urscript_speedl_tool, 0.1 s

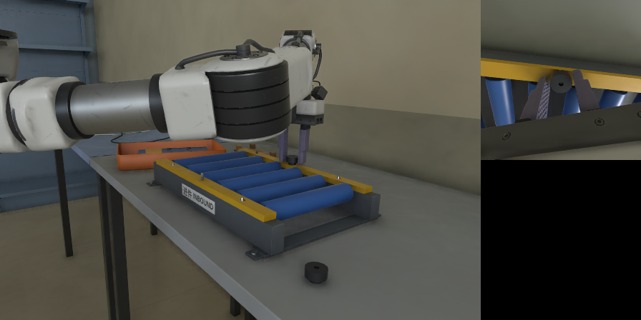R 114 170 734, 0 100 -1, 82 -1 -57, 34. Base. Camera 1043, 0 24 97, 100 -2 0

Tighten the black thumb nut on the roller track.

speedl(in_tool([0.000, 0.004, 0.001, 0.03, -0.01, -0.14]), a=5)
rq_move(221)
set_base([0.000, 0.000, 0.00])
